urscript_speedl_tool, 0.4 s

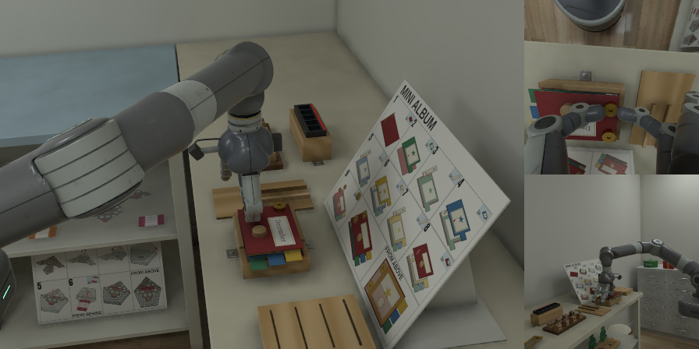R -45 687 1015, 0 100 0, -17 0 99, 17, tips 0 -22 157, 30 120 162, 0 18 159, -30 116 163. Base. Camera 746, -2 52 86, 100 3 0

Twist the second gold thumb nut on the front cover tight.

speedl(in_tool([-0.002, 0.000, 0.000, 0.01, 0.00, 1.85]), a=5)
rq_move(251)
set_thumb([0.000, 0.000, 0.000])
set_index([0.000, 0.000, 0.000])
set_middle([0.000, 0.000, 0.000])
set_ring([0.000, 0.000, 0.000])
set_base([0.000, 0.000, 0.000])
